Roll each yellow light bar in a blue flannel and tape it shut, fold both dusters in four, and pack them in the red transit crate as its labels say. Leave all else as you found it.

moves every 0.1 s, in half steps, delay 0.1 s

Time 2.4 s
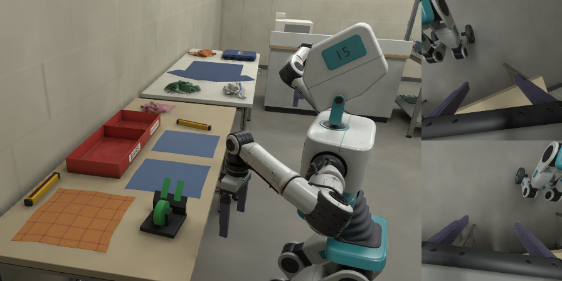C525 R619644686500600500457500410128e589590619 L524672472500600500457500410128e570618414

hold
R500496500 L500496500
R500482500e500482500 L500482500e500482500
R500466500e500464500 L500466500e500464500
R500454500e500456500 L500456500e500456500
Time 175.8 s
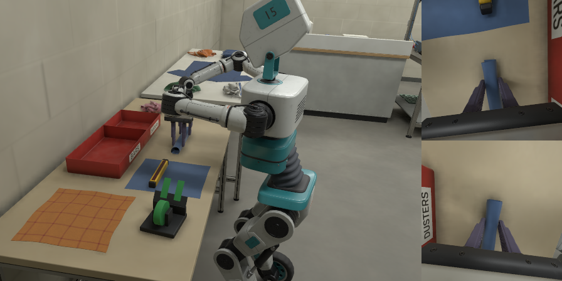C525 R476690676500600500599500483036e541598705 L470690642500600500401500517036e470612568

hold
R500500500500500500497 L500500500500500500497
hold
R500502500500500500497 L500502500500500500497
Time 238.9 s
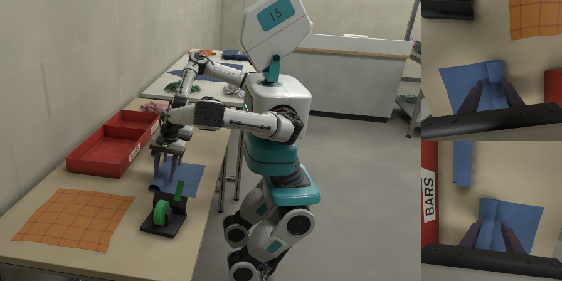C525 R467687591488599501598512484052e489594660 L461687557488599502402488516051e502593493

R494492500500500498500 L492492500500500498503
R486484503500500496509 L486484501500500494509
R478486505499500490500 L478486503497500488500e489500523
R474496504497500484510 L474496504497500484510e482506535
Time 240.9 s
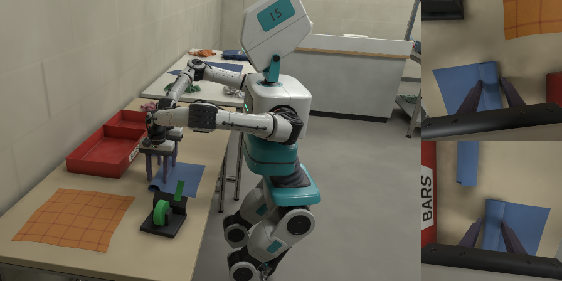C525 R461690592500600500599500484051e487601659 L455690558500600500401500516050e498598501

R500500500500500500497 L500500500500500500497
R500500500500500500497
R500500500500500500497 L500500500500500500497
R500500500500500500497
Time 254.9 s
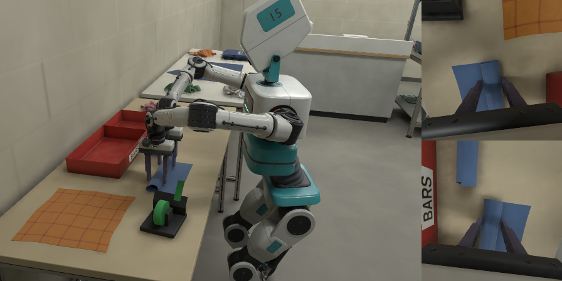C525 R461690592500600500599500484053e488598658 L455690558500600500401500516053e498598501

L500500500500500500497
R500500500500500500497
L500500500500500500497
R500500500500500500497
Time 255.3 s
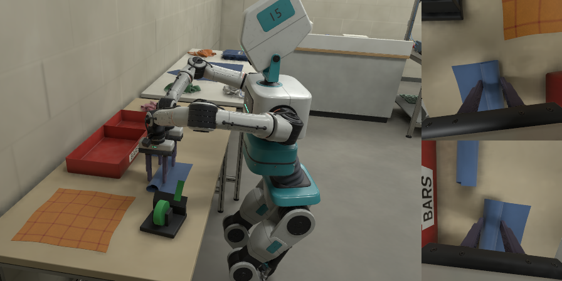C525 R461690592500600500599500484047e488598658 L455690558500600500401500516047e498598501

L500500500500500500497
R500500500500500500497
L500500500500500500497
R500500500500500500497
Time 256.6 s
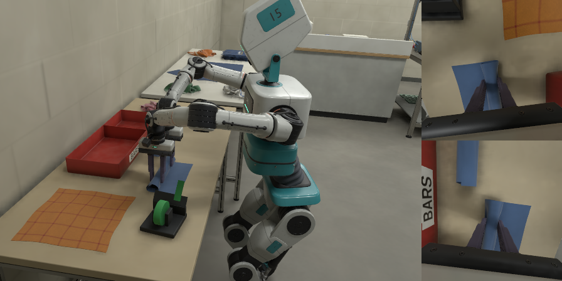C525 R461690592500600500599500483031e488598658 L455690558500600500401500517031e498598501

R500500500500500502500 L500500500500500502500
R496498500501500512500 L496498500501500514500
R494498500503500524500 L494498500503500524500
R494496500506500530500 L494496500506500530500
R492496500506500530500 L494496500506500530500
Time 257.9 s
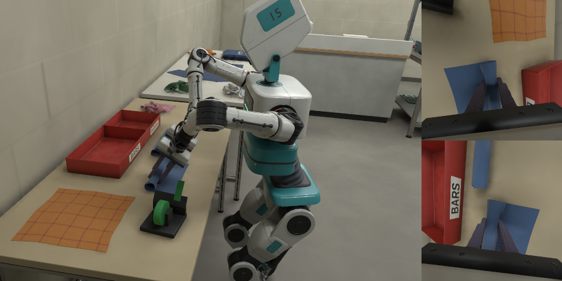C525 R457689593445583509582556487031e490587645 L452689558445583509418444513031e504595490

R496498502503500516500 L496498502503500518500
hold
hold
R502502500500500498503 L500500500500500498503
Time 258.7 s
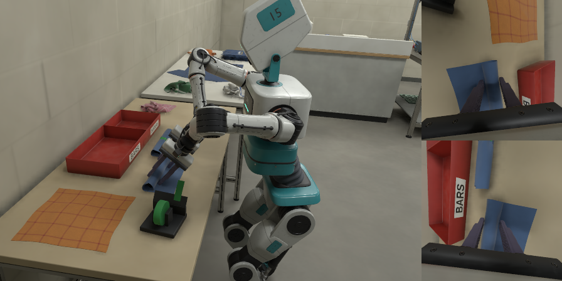C525 R459688593446583509582555487043e491586647 L453688558445583508418445513043e504595488

R518492497494500468500 L518494499496500468500e501474514
R520494497496500468504 L520494499494500468504
R520496497496500468500 L520494497494500468500
R520496495494500470503 L522496497496500468503
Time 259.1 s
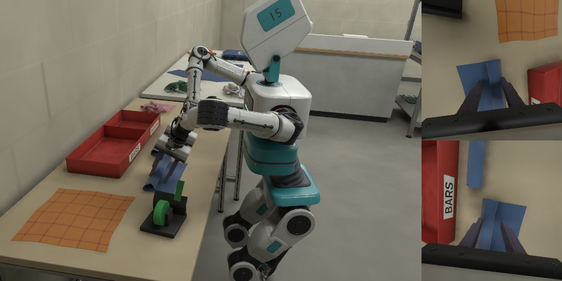C525 R463687592467594506593533485051e491587654 L457687558467594505407467515051e504591491

R522498497494500472500 L522500497496500470500
R520498497496500474500 L520500497496500474500
R512500497497500484500 L514500499497500484500
hold
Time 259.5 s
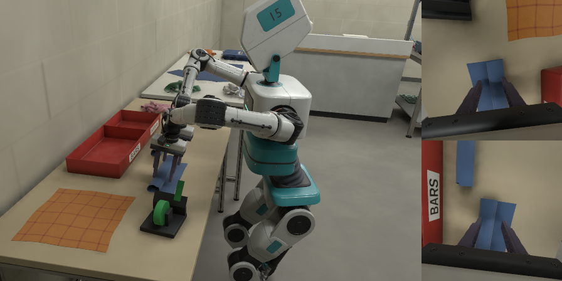C525 R467686591486599502598514484054e490590658 L461686557486599502402485516054e503592493

hold
hold
hold
hold
R496492500500500498500 L496492500
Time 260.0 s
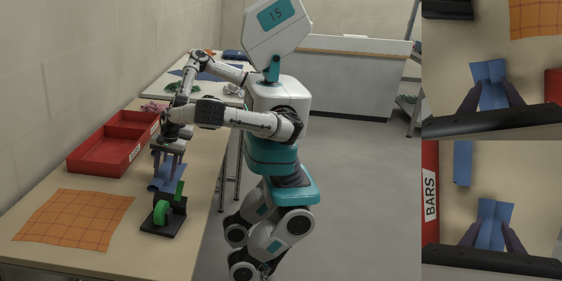C525 R467686591488599502598512484054e490590658 L462686557488599502402488516054e502592494

R490486503500500496505 L490484501500500496505
R482488503500500492500 L480486503499500490500
R478494503499500488508 L476494503497500486508
R478502503497502486500 L476502503497500486500
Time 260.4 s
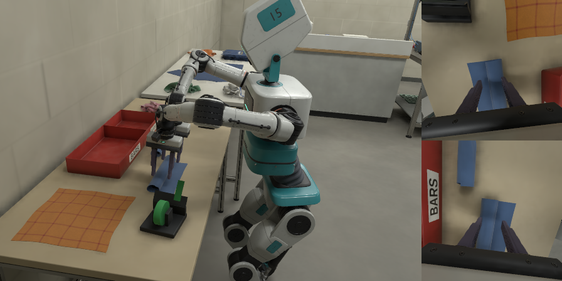C525 R464684592494600501599506484062e489592659 L458684557495600501401494516062e501593497

R482506503497502488500 L480506503499502490500
R488514503e496510494 L490514503500502494500
R494520500500500498500 L496520500
R498524500 L498526500
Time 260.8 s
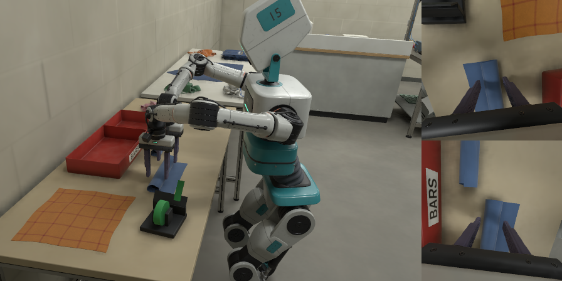C525 R461687592500600500599500483062e488595658 L455687558500600500401500517062e498597500

R500526500 L500524500e496506506
R500516500 L500514500
L500504500
hold
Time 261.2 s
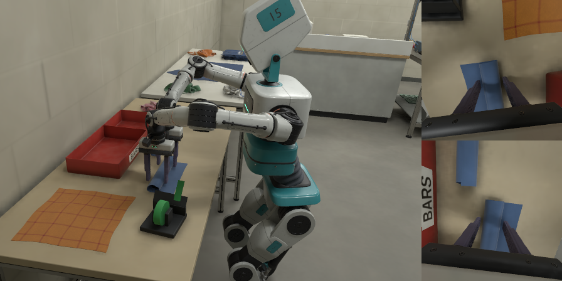C525 R461690592500600500599500483062e488597658 L455690558500600500401500517062e498598501

R500500500500500500497 L500500500500500500497
hold
hold
hold
R500500500500500500497 L500500500500500500497
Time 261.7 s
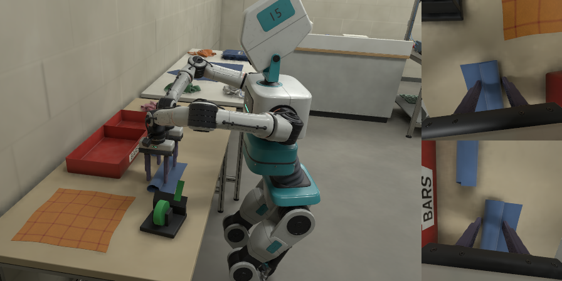C525 R461690592500600500599500483059e488597658 L455690558500600500401500517059e498598501

hold
R500500500500500500497 L500500500500500500497
hold
R500500500500500500497 L500500500500500500497
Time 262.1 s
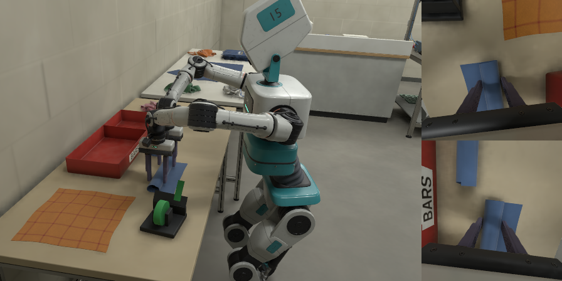C525 R461690592500600500599500483053e488597658 L455690558500600500401500517053e498598501

hold
R500500500500500500497 L500500500500500500497
hold
R500500500500500500497 L500500500500500500497
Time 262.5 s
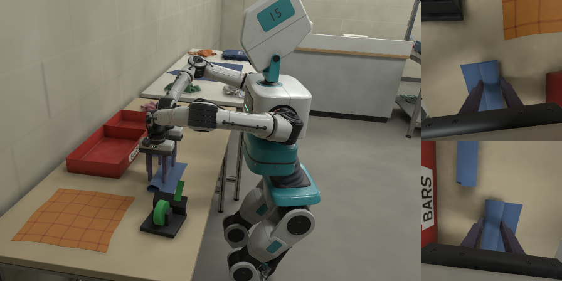C525 R461690592500600500599500483047e488597658 L455690558500600500401500517047e498598501

hold
R500500500500500500497 L500500500500500500497
hold
R500500500500500500497 L500500500500500500497
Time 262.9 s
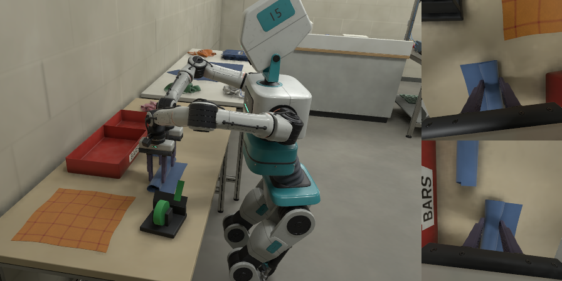C525 R461690592500600500599500483041e488597658 L455690558500600500401500517041e498598501

hold
R500500500500500500497 L500500500500500500497
hold
R500500500500500500497 L500500500500500500497
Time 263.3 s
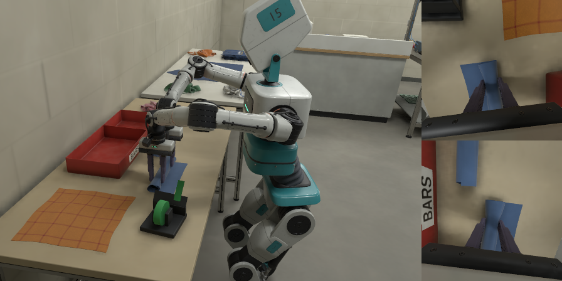C525 R461690592500600500599500483035e488597658 L455690558500600500401500517035e498598501

hold
R500500500500500500497 L500500500500500500497
hold
R500500500500500502497 L500500500500500502497
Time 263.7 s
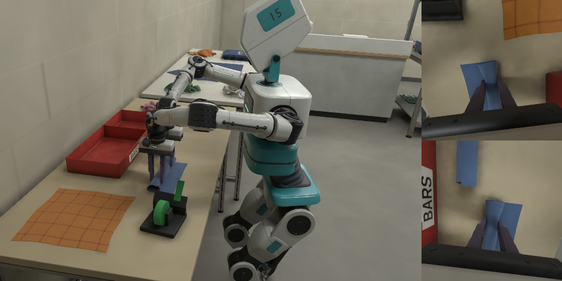C525 R461690592500600500599500483031e488597658 L455690558500600500401500517031e498598501

R498500500503500512500 L498500500501500512500
R494498500503500524500 L494498500503498524500
R492496500504498530500 L492496500506498530500
R492496500506498530500e509464485 L492498500506500530500
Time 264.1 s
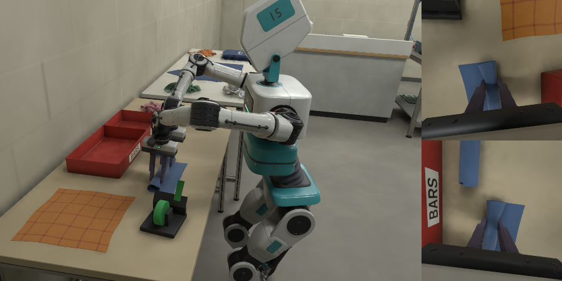C525 R460690592484599502597516484031e489593657 L454690558485599502402484516031e500595497

R494496502506500530500e509466477 L492496500504500530500
R494496502504500530500 L492496500504500530500
R492498502506500530500 L494496500506500530500
R492498502506500528500 L494498500506500530500e509494487
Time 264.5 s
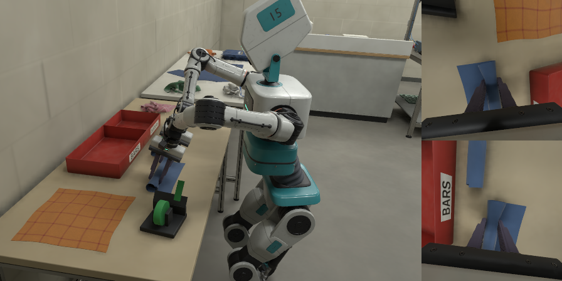C525 R459689593465593505592536485031e490588654 L453689558465594505408465515031e503592494

R494498502506500528500 L494498500504500530500
R494498502506500530500 L494498500504500528500
R492498500506500530500e503494456 L494498498504498528500
R492498500504500528505e503498458 L492498500504500528505
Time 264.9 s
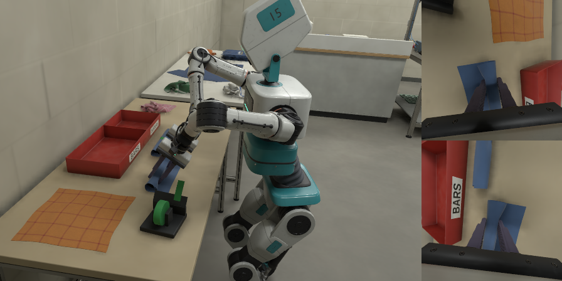C525 R457689593442581509580558488031e491585644 L452689558443582509419442513031e504594490

R496498502501500518500 L496498502503500518500
hold
hold
hold
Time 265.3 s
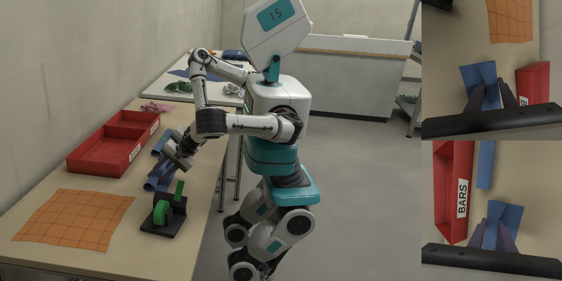C525 R456689593436576510575565488036e491585641 L451689559437577510424436512036e504597489

hold
R502500500500500498503 L500500500500500498503
R508498498499500488500 L506500498497500488500
R514498497497500476504 L512498497497500478504
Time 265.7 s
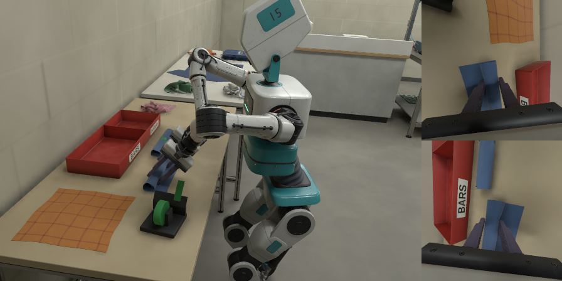C525 R457688593439579510578562488039e491585642 L452689558440579509422439512039e504596489

R516496499496500470500 L516494497496500472500e506474504
R518494497496500470504 L518492499494500470504e504484500
R520494495494500470500 L520494497494500468500e500490504
R520494497494500468504 L520496497496500468504
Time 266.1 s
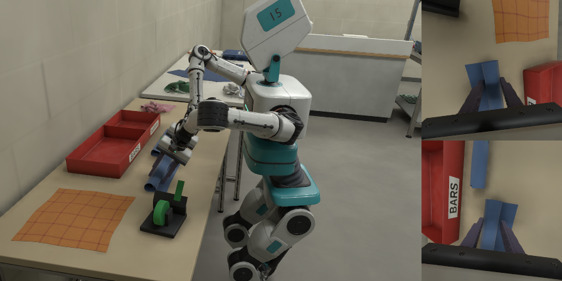C525 R460687592456589507588545486047e492584648 L455687558456589507412455514047e505592490

R520496499496500468500 L520494497496500468500
R520496497496500468503 L522496497494500468503
R522498495494500470500 L522498497494500470500
R520500497494500474500 L522500499496500474500
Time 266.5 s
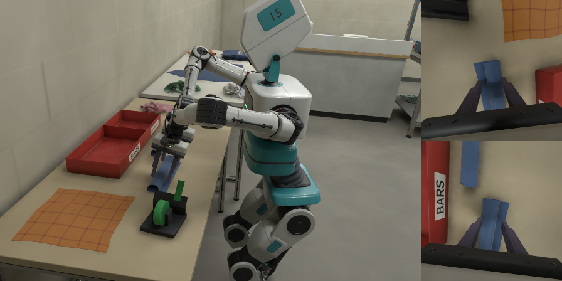C525 R466686591481598503597519485054e490588656 L460686557481598503403481515054e503591493

R512498499497500484500 L514500499499500484500
hold
hold
hold
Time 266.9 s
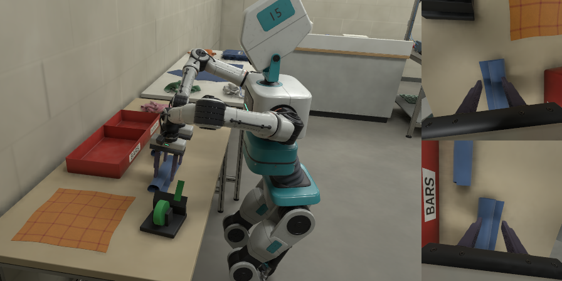C525 R467686591488599501598512485054e490589658 L462686557488599502402488515054e503592493

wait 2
R496492500 L496492500
R490486503500500498505 L490484503500500496505
R482488503500502492500 L482486503498500492500
R476496503499502486508 L476496503497502486508
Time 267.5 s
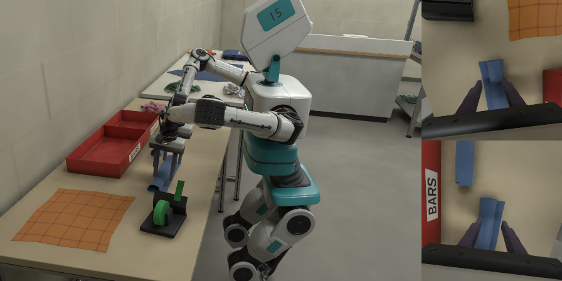C525 R466684592490599502598511484054e490590658 L460684557490599502402490516054e502592495

R478502503497500486500e494518498 L476502503497502486500
R482506503497500488500e496514498 L480506503499500488500
R488512503 L488514505500500494500e489508521
R496522500500500498500 L494522500
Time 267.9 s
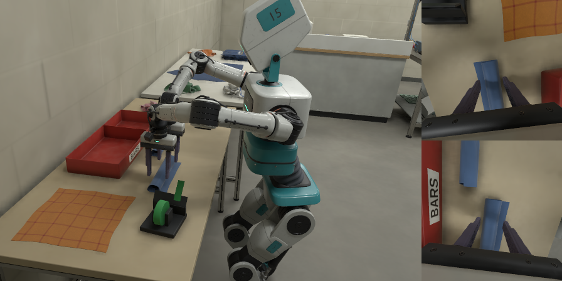C525 R461685592499600500599501484062e489593658 L456685558500600501401500516062e498595500

R500526500 L498524500
R500524500 L500524500500500500500
R500516500 L500516500
hold
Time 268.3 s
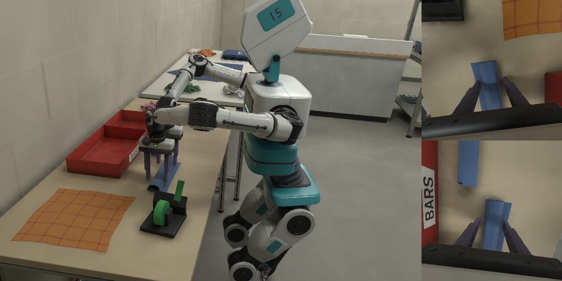C525 R461690592500600500599500484062e488596657 L455690558500600500401500516062e498598501

hold
R500498500500500500497 L502498500500500500497
hold
L500500500
hold
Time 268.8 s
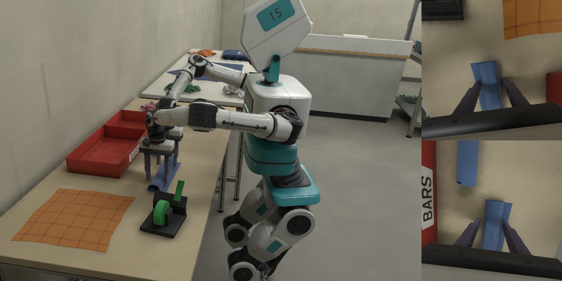C525 R461690592500600500599500484059e488596658 L455690558500600500401500517061e498598501

R500500500500500500497 L500500500500500500497
L500500500
R500500500500500500497 L500500500500500500497
hold
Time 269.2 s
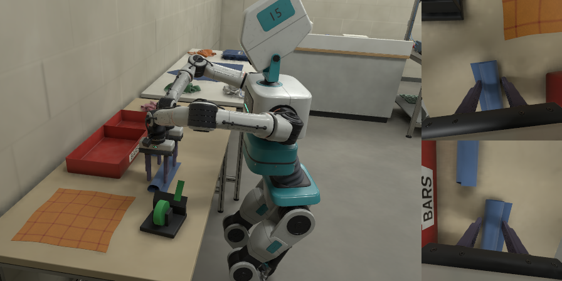C525 R461690592500600500599500484053e488596658 L455690558500600500401500517053e498598501

R500500500500500500497 L500500500500500500497
hold
R500500500500500500497 L500500500500500500497
hold
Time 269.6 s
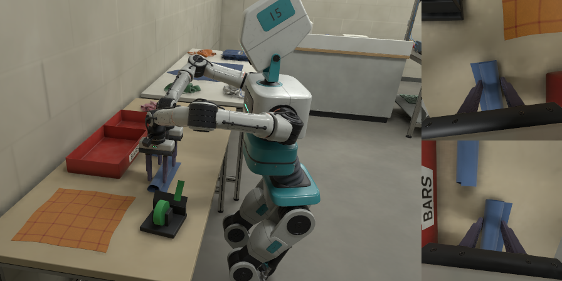C525 R461690592500600500599500484050e488596658 L455690558500600500401500517050e498598501

R500500500500500500497 L500500500500500500497
hold
R500500500500500500497 L500500500500500500497
hold
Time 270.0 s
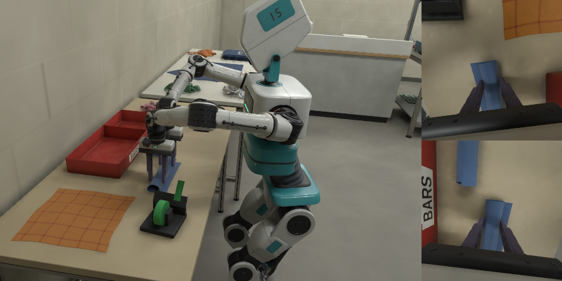C525 R461690592500600500599500484044e488596658 L455690558500600500401500517044e498598501

R500500500500500500497 L500500500500500500497
hold
R500500500500500500497 L500500500500500500497
hold
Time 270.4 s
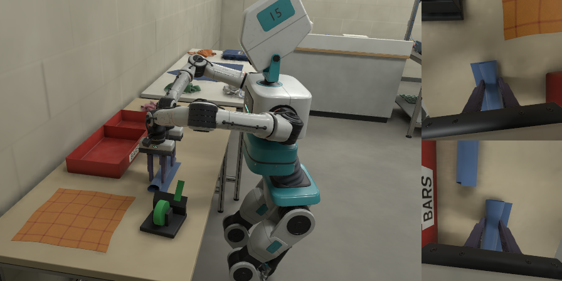C525 R461690592500600500599500484035e488596658 L455690558500600500401500517035e498598501

R500500500500500500497 L500500500500500500497
hold
R500500500500500500497 L500500500500500500497
hold
R500500500500500502497 L500500500500500502497
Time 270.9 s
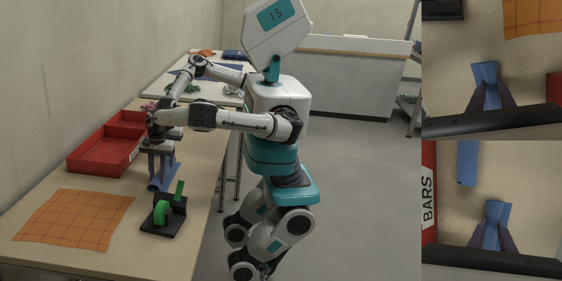C525 R461690592500600500599500484031e488596658 L455690558500600500401500517031e498598501

R498500500503500512500 L496500500501500512500
R494498500503500524500 L494498500503500524500
R492496500504500530500 L492496500506500530500
R492496500506500530500e509466483 L492496500506500530500
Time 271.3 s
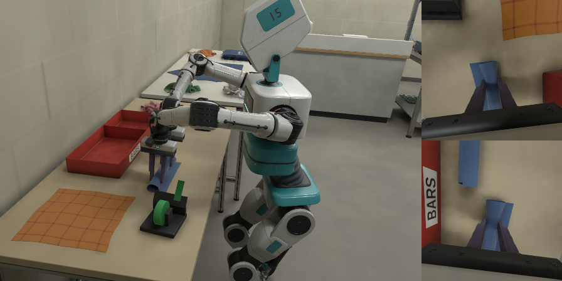C525 R460690593487599502598513484031e489592657 L454690558488599502402487516031e500595497

R492496500506500530500e511464475 L494496500504500530500
R494496500504498530500 L494496500504498530500e513480487
R494498502506500530500 L494496500506500530500
R492498502506500530500 L492498500506500530500
